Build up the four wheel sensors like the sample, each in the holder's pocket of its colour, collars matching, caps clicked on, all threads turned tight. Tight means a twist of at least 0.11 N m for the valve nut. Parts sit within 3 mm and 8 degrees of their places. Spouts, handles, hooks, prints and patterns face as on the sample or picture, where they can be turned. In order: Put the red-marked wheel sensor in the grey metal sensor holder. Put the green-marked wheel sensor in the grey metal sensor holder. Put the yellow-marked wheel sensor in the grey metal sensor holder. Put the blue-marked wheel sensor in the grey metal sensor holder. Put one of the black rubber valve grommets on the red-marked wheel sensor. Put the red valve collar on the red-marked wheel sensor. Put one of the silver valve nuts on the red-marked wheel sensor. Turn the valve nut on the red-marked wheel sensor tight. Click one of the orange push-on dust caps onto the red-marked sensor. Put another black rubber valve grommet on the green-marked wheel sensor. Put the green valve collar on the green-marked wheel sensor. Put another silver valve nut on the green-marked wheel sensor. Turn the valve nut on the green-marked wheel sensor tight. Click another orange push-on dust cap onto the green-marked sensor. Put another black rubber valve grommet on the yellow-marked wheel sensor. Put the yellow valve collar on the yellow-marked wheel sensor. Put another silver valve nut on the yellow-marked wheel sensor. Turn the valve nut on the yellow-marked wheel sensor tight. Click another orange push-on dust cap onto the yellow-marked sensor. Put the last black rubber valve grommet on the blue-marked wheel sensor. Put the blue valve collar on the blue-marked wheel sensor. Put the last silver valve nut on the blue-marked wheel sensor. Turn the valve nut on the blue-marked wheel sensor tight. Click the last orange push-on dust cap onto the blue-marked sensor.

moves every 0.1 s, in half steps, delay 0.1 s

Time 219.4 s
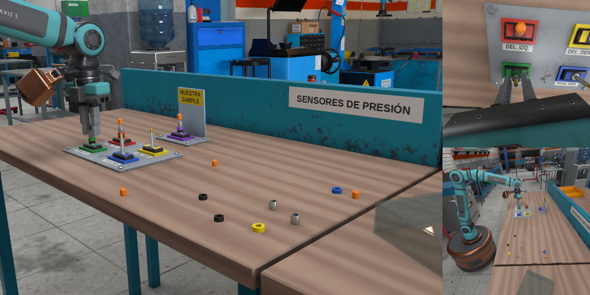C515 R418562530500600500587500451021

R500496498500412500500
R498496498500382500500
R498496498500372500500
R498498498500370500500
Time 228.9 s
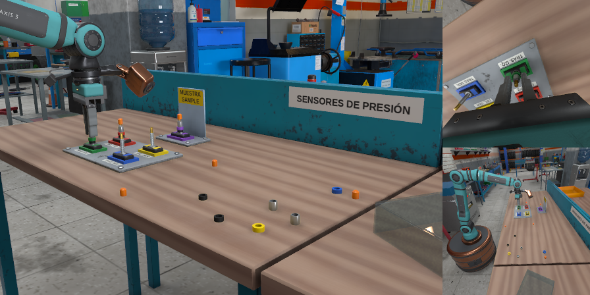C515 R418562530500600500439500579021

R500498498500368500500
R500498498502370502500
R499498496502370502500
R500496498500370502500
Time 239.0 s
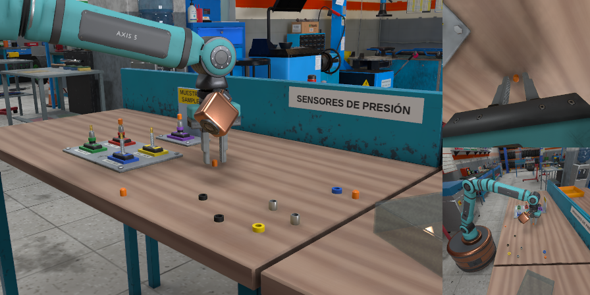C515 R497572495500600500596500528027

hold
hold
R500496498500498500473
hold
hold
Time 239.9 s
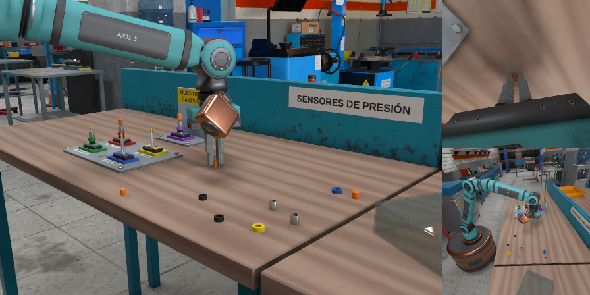C515 R497572495500600500596500529011

R466436513
R440426527502498500500
R412430539500496500500
R394442549500494500500
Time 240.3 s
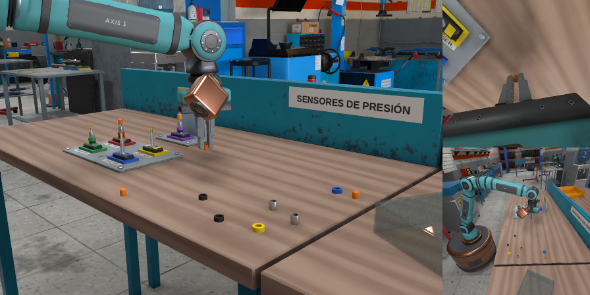C515 R490562498500600500596500529011

R383454555500492500500
R379464556
R377470556500494502500
R375474557500494502500
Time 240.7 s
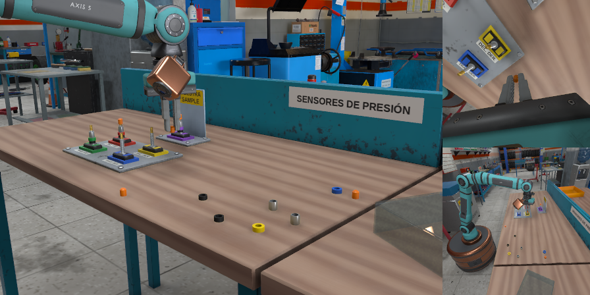C515 R470555507501600500594500533011

R375476557500494502500
R375478555502494500500
R375476555502494500500
R377478554500492502500
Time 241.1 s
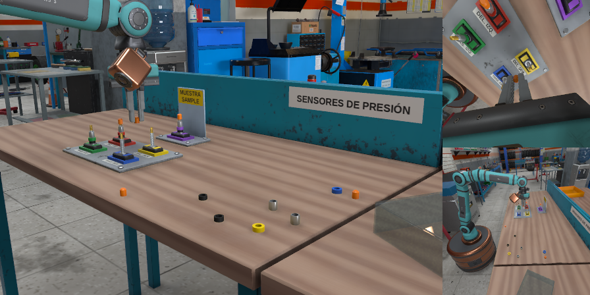C515 R448551517501600500593500536011

R382478553500492502500
R394486549
R408492540500496502500
R428504529
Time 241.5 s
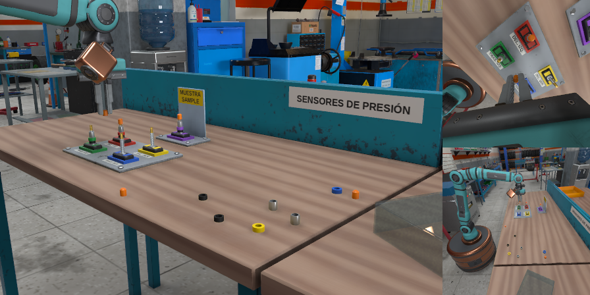C515 R427548526500600500592500540011

R449512521
R470518512502498500500
R483516506
R492512502
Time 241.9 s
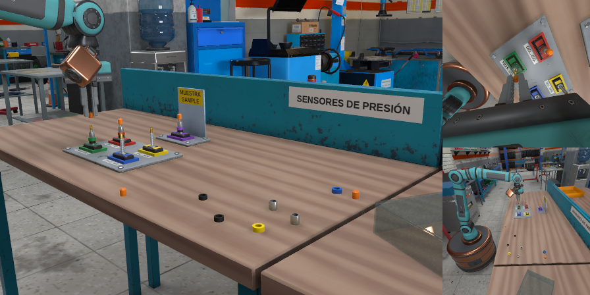C515 R419551530500600500591500541011

hold
R500500498
hold
hold
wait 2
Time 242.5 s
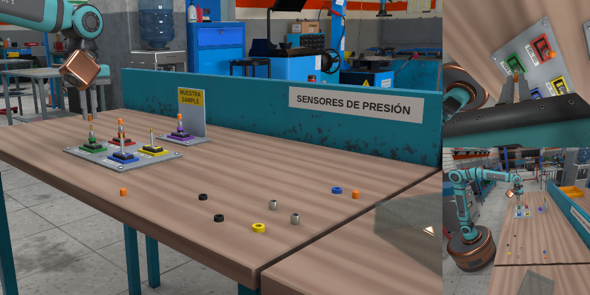C515 R418552530500600500591500541011

R499498496
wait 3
R500504498
R500510498
R500518498
R500522498
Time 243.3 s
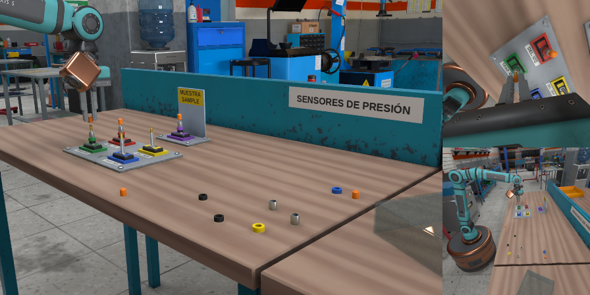C515 R418553530500600500591500541011

R500522498
R500520498
R499518496
R497520496
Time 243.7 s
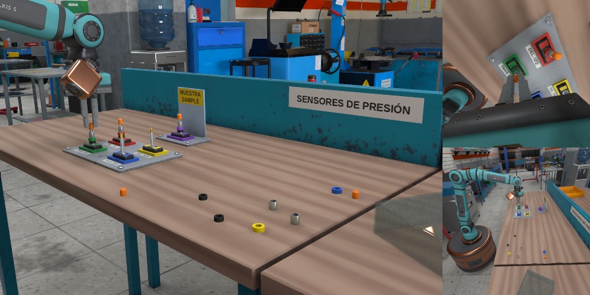C515 R418557530500600500591500541011

R500524498
R500526498
R500528498
R500526498
R500514498
R500502498
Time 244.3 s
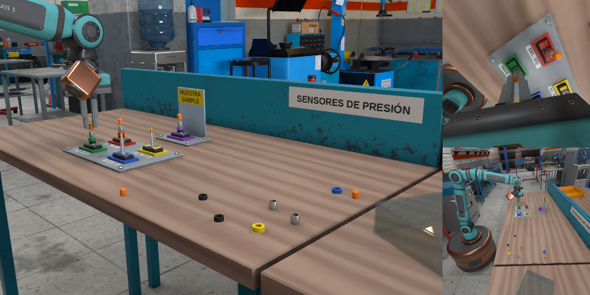C515 R418557530500600501591499541011

R500496498
R500490498
R497488496
R497488496
